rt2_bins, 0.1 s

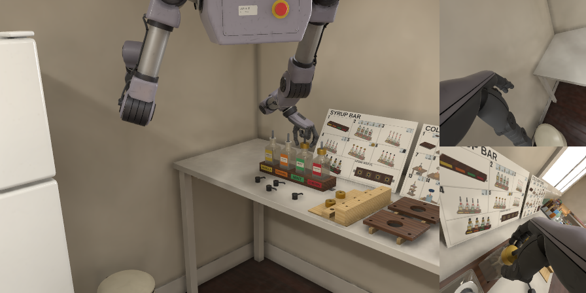R 441 -331 170, 0 0 -100, -55 -84 0, 46, tips 15 16 124, 23 77 125, 5 77 125, -11 40 61, -27 38 56. L 430 331 396, 0 0 -100, -100 0 0, 96, tips 15 12 123, 26 -105 124, 5 -106 125, -16 -106 122, -40 -102 103. Base. Camera -1242 318 703, 94 -16 -29, -18 -98 -4

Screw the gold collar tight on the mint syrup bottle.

0 128 129 128 127 127 169 136 128 128 128 128 127 128 128 128 128 128 128 129 128 128 129 128 128 128 128 128 128 0 128 128 128 128 128 128 128 128 128 128 128 128 128 128 128 128 128 128
